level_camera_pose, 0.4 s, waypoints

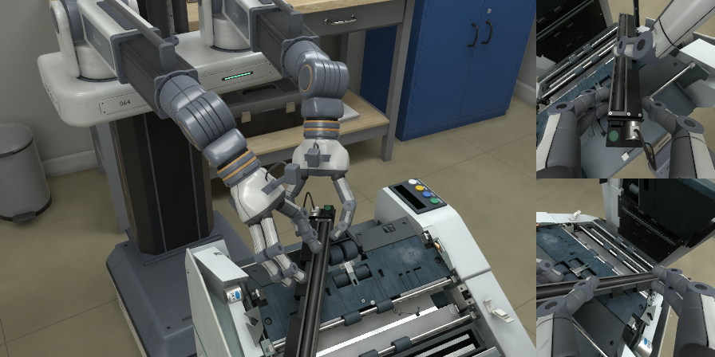R 47 544 568, 57 72 -40, -41 -18 -89, 73, tips 0 -46 145, 12 44 146, -12 44 146. L 79 575 673, -4 84 -55, -96 13 26, 42, tips 0 30 145, 12 -29 146, -12 -29 147. Camera 695, 0 58 82, 100 1 0
R512636392557572460459482411073t500500500i500500500m500500500 L520644418496584445404513526042t500500500i500500500m500500500

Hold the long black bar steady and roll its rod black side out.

R506626396557572460459482411073 L519635419496584446404513526074t500518500i500483500m500484500
